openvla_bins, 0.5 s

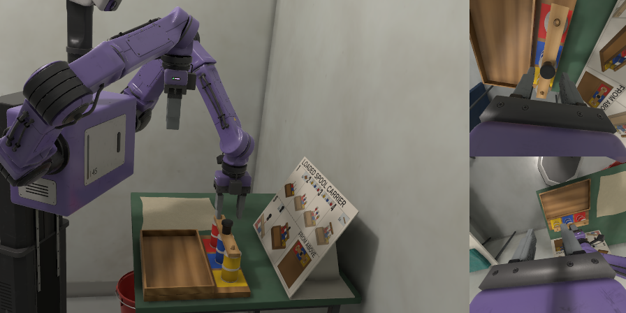R -145 -84 1129, -11 94 32, -14 -33 93, 50. L -17 161 1369, -11 94 32, 97 3 25, 50. Base. Camera 1569, 10 -94 -32

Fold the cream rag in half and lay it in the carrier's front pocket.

119 206 154 134 78 110 136 128 128 128 128 128 128 135 128 128 128
